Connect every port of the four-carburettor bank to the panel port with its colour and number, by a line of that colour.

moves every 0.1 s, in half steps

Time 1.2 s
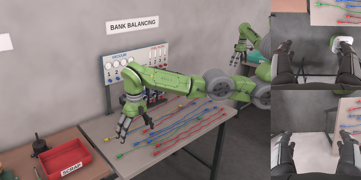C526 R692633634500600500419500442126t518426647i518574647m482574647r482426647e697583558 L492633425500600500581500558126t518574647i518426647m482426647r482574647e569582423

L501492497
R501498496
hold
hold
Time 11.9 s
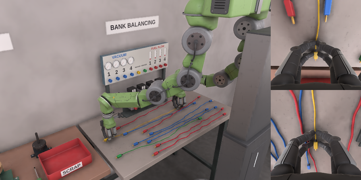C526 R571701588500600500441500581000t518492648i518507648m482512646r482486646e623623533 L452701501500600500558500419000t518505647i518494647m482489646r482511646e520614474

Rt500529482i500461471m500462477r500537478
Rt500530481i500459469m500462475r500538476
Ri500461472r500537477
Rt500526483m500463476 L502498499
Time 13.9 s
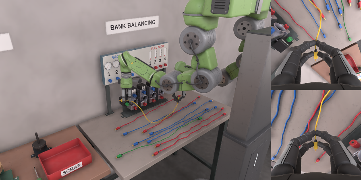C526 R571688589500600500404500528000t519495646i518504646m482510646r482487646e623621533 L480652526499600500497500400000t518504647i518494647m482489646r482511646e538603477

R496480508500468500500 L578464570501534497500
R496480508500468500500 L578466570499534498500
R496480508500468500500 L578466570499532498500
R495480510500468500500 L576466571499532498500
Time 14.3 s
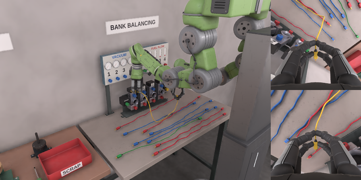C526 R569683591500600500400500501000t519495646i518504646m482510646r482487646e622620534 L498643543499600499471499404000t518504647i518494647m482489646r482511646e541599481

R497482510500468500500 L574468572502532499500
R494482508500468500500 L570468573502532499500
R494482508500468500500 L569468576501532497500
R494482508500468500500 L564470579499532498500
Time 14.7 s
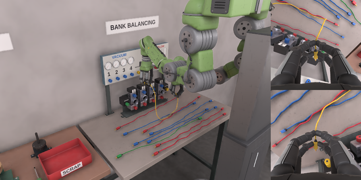C526 R568680593500600500403500478000t519495646i518504646m482510646r482487646e620619536 L512637559499600500449499414000t518504647i518494647m482489646r482511646e543594490

R495482510500468500500e494496506 L554476583500532500500e500484566
R493484511500466500500 L533482588502532499500
R491486512500466500500 L508494590502532499500
R490490514500468500500 L478504584502532499500
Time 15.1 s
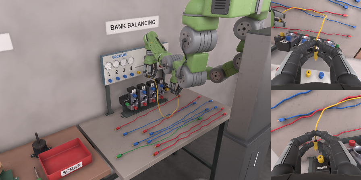C526 R566677596500600500411500454000t519495646i518504646m482510646r482487646e618618538 L518635578499600499430499428000t518504647i518494647m482489646r482511646e542590505

R491496512500470500500 L460512567502530499500
R494498506500476500500 L463508545502524499500
R496498501500484500500 L476504523503516501500
L489498506504508501500
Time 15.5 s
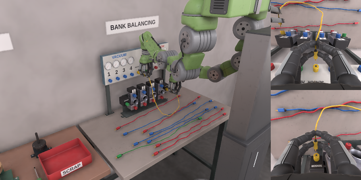C526 R565677598500600500419500441000t519495646i518504646m482510646r482487646e617618540 L511637588500600499420499440000t518504647i518494647m482489646r482511646e538587516

hold
L501498496
L499500498501500502500
hold
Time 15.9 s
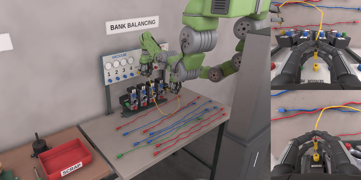C526 R565677598500600500419500441000t519495646i518504646m482510646r482487646e617618540 L511636588499600500420499441000t518504647i518494647m482489646r482511646e537587516

L499500498
hold
R501498497502498499500
hold
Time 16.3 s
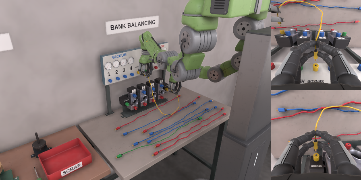C526 R565677598500600500419500441000t519495646i518504646m482510646r482487646e617618540 L511636588499600500420499441000t518504647i518494647m482489646r482511646e537588516

hold
hold
hold
R499498498 L499500498
hold
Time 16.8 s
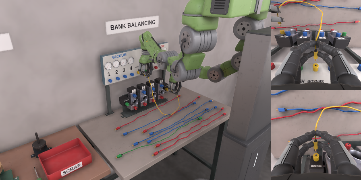C526 R565677598500600500420500441000t519495646i518504646m482510646r482487646e617618540 L511637588499600500420499441000t518504647i518494647m482489646r482511646e537588516

hold
R492500507 L491496505499502498500
R485500518499498503500 L484496514
R483500523 L479496520499502498500
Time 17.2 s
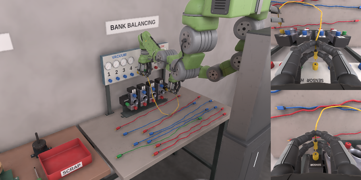C526 R563677600500600500420500440000t519495646i518504646m482510646r482487646e615617542 L509636589500600500419500441000t518504647i518494647m482489646r482511646e536586518

R486500520 L484498520
R486498515 L487498517
R489496512 L491496512
Re488500513 L495496504
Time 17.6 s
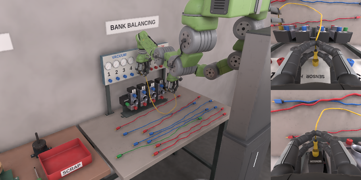C526 R561677604500600499420499440000t519495646i518504646m482510646r482487646e612616546 L506636593501600499419500442000t518504647i518494647m482489646r482511646e534583522

R495496504 L496496501
hold
hold
hold
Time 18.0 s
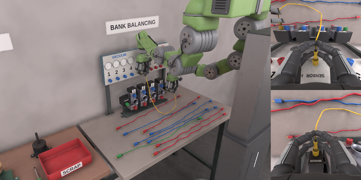C526 R561677604499600499420499440000t519495646i518504646m482510646r482487646e612616546 L506636593501600499419500442000t518504647i518494647m482489646r482511646e533583522

hold
R492494507 L495498504
R489490512 L494496506
R483488519 L493494509
R481488524 L489494512
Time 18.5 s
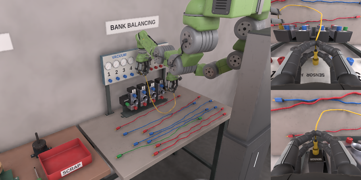C526 R560676605500600499420499440000t519495646i518504646m482510646r482487646e611615548 L506636594501600499419500442000t518504647i518494647m482489646r482511646e533582523

R484490520 L486494515
L484496516503500501500
R483490519 L485496518
R483492517 L485496518
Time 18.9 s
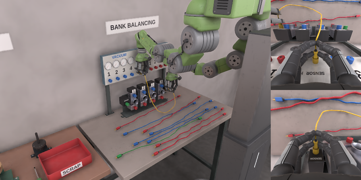C526 R560676605500600498420499440000t519495646i518504646m482510646r482488646e610614549 L505636595501600499418500442000t518504647i518494647m482488646r482511646e532580525

hold
L486496515
hold
hold
R492496507501500502500t500523485i500466476m500467479r500533480 L494498506502500499500t500475484i500534476m500534480r500467480
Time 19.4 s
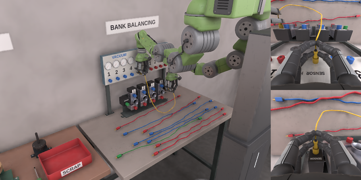C526 R560676605500600499420500440000t519495646i518504646m482510646r482488646e609614549 L505636595501600499418500442000t518504647i518494647m482489646r482511646e532580525

R499498498t500509493i500484489m500482490r500519491 L499498498500500500500t500490492i500517488m500519490r500482490
R499500498t500492499i500507498m500502499r500500499 L501498497t500508498i500495498m500500499r500501499
Rt500486501i500516501m500509501r500493501 L499498498500500500500t500515500i500487500m500492501r500508501
Ri500518501m500510501r500492501 L499496498t500516501i500485501m500491501r500509501
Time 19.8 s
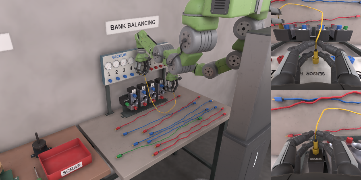C526 R560676605500600499420499440011t519485646i518512645m482515646r482484646e611615548 L505636595501600498418500442010t518514646i518488646m482485646r482515646e532581524

R499496498i500514502m500509501r500493501 L501496496i500487502m500491501r500508501
R506492492i500505500m500504500r500497500 L510490486t500503500i500495500m500496500r500503500
R511486483500502500500m500501500 L520480472500498500500m500500499
R518476473500508500500i500499500m500499500r500501500 L534472452500490500500i500501500m500502500r500499500
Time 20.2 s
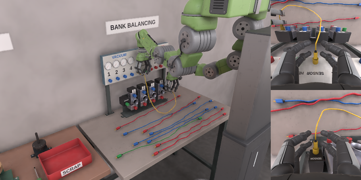C526 R561675604500600499419499441025t519480647i518521646m482521646r482480646e612615546 L507633592501600498419500441024t518520646i518480646m482480646r482520646e534582521

R522468467500516500500 L545470434500482500500r500499500
R526466465500526500500m500499500e520504478 L541482422500472500500e527520438
R527468467500532500500e518506479 L527498419498466501500e522526435
R533480480499534498500 L501520419497462499500
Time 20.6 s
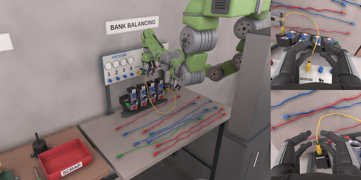C526 R566668597499600499409499458024t519480647i518520646m482520646r482480647e617616541 L514630576501600500433500426024t518520646i518480647m482481647r482520646e540586508

R540496492497534499500 L479536421497462499500
R544514504497534499500 L465546425497462499500
R542524511500534500500 L462546428498462501500
R539528516502532499500 L461548431500462500500
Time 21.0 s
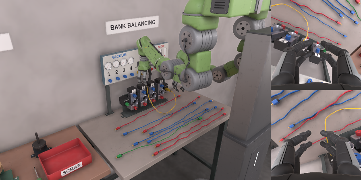C526 R574671598499600499402499478024t519480647i518520646m482520646r482480647e622618538 L508639562501600499453500412024t518520646i518480647m482481647r482520646e540593495

R538528518502532499500 L458548434500462500500
R537530521500534500500 L456548435498462501500
R533532522500534500500 L455550437498464501500
R531532527502534499500 L453552438498464501500
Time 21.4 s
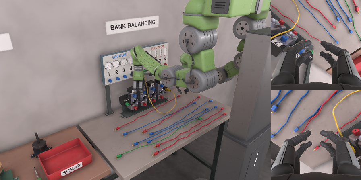C526 R582678603499600499400499506024t519480647i518520646m482520646r482480647e624619538 L497651547502600499482500402024t518520646i518480647m482481647r482520646e540599486

R527532529502532499500 L451552439501462502500
R524530532500532500500 L452550441501462502500
R517528536500534500500 L454552442498462501500
R506526540502534499500 L453552444499464503500
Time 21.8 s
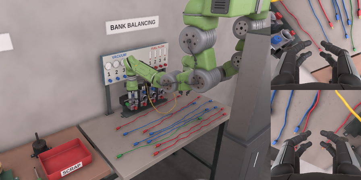C526 R587685611499600499405499530024t519480647i518520646m482520646r482480647e624619542 L487662535502600499511499401024t518520646i518480647m482481647r482520646e539603480

R496522542502534499500 L452556447501464502500
R485516543502534499500 L451558449501462502500
R477510542502534499500 L451560456501462502500
R471506540502532499500 L451564470499462503500
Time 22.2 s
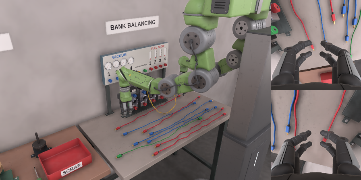C526 R583688620500600499415500553024t519480647i518520646m482520646r482480647e620617551 L476675526501600500537499407024t518520646i518480647m482481647r482520646e536607477

R471506538500532500500 L453568487499464503500
R473506537500532500500 L459566510501464502500
R476506534503532501500e484482527 L469558528501464502500e462512530
R485508522503528501500 L481542526501470502500
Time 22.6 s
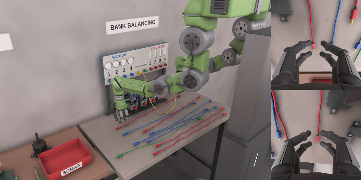C526 R577691628500600500430500571024t519480647i518520646m482520646r482480647e614612560 L468689528501600499560499420024t518520646i518480647m482481647r482520646e528610482

R493508509500520500500 L493526515501478502500
R499500503500510500500 L500510506
hold
L504498499501500502500
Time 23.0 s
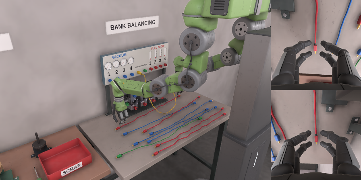C526 R577691629500600500435500576024t519480647i518520646m482520646r482480647e613611562 L467691529501600500566499425024t518520646i518480647m482481647r482520646e526610484

L502498499
hold
R500500500
hold
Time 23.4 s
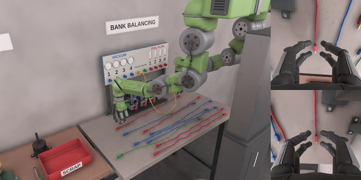C526 R576691629500600500435500576024t519480647i518520646m482520646r482480647e613611563 L467691530500600500566499425024t518520646i518480647m482481647r482520646e527610483

hold
hold
hold
L501498497
R503498497
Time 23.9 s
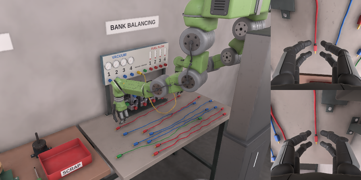C526 R577691629500600500435500576024t519480647i518520646m482520646r482480647e613611563 L467691529500600500566500425024t518520646i518480647m482481647r482520646e527610483

hold
hold
hold
R502508499 L502508499
R503520501502498499500 L501522502
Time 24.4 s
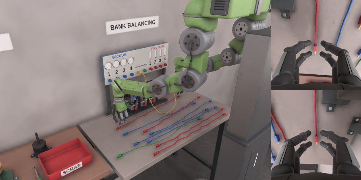C526 R577693629500600500435500576024t519480647i518520646m482520646r482480647e613611562 L467693530500600500566500425024t518520646i518480647m482481647r482520646e526611484

R504536501502496499500 L501538502
R502544499t500504499i500498500m500498500r500503500 L503546501t500498500i500503500m500503500r500498500
R502536499500498500500t500506499i500496500m500495500r500505500 L502536499t500496500i500505500m500506500r500495500
R502522499t500506500i500496500 L502522499t500496500
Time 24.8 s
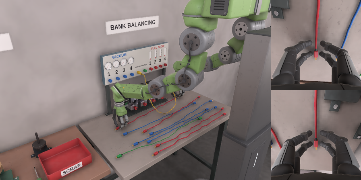C526 R577701629500600500433500574018t519484646i518518646m482517647r482483647e612611565 L467701530501600500566499425018t518517646i518483647m482484647r482517647e525612485

R501510497t500504500i500496500m500495500r500505500 L501510497t500496500i500505500m500506500r500495500
Rt500504500i500496500m500495500r500505500 L501502497503500501500t500496500i500505500m500506500r500495500
Rt500505500i500496500m500495500r500505500 Lt500496500i500505500m500506500r500495500
Ri500496500m500498500r500502500 Lt500496500i500505500m500501499r500500499
